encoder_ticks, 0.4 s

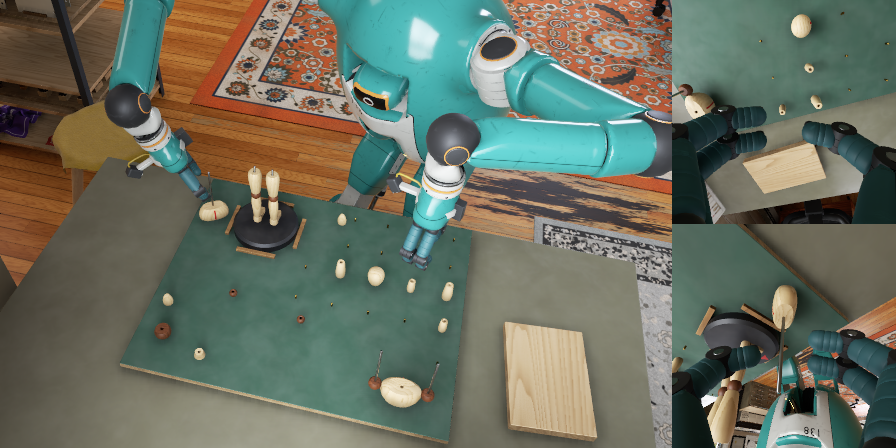R joints 126 47 -110 69 138 -81 142, 536 -104 104, -36 18 -91, -30 -95 -7, 37, tips 0 -27 130, 12 27 131, -12 27 131. L joints 97 100 -58 119 -74 93 -124, 420 342 195, 1 1 -100, -98 -18 -1, 28, tips 0 23 129, 12 -22 131, -12 -22 131. Torso joints 390. Base. Camera 1025 646 990, -51 -42 -75, -68 73 5
3482,2580,801,2836,3623,1132,3667,37,0,-27,130,12,27,131,-12,27,131,3157,3186,1392,3404,1209,3111,638,28,0,23,129,12,-22,131,-12,-22,131,390,0,0,2048

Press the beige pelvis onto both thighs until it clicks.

3448,2560,784,2817,3630,1161,3763,37,0,-27,130,12,26,130,-12,26,130,3157,3186,1392,3404,1210,3111,638,27,0,23,129,12,-21,131,-12,-22,131,390,0,0,2048
